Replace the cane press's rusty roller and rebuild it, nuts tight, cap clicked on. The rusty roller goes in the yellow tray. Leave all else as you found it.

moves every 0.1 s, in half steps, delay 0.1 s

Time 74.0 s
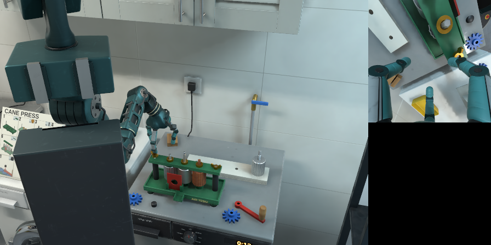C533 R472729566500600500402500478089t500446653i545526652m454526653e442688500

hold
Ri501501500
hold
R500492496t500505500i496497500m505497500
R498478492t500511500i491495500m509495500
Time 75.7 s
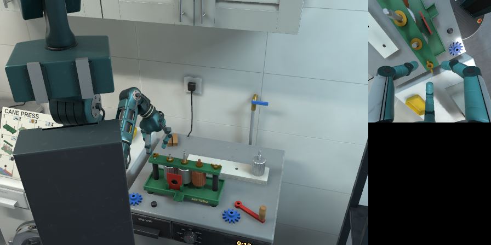C533 R468722550500600500402500478057t500464652i532518652m468518652e439695489

hold
hold
R500500500
hold
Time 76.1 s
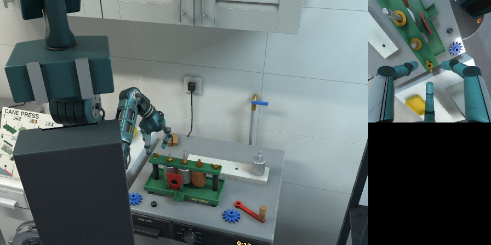C533 R468722549500600500402500478057t500464652i532518652m468518652e439695489

hold
R500520500500516500500t500505500i496498500m504498500
R500538500500532500500t500511500i492495500m509495500
R500544500500530500500t500511500i491495500m510494500
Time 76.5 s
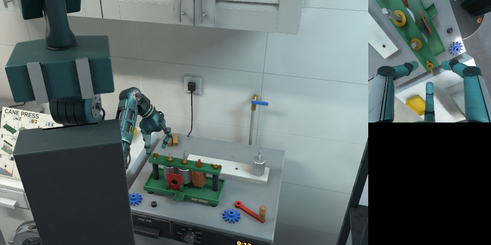C533 R468723550500600500402500482055t500465652i531518652m469518652e439695489

R500536500500520500500t500512500i491495500m510494500
R500522500500510500500t500511500i491495500m510494500
Rt500511500i491495500m510494500
R500500500i491495500m510494500
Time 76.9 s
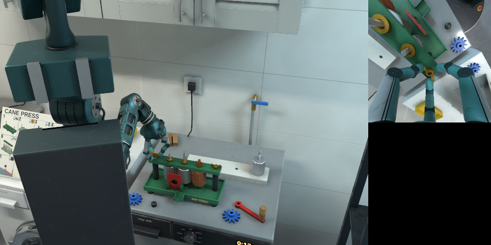C533 R468730550500600500400500498025t500481652i520511652m482511652e438695488

Rt500499500i491495500m504498500
Rt500498500i496498501m505497500
Rt500504498i497498498m505497497
Rt500510496i492495494m511494494
